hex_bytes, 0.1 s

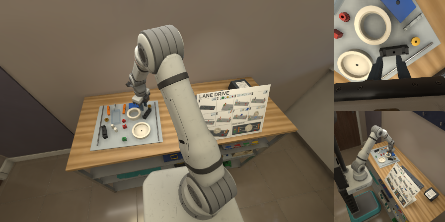R -146 663 558, 0 100 0, 48 0 88, 28. Base. Head -9 52. Camera 763, 0 78 62, 100 0 0

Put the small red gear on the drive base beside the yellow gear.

8FD72080A80380C702BF3800800800800800
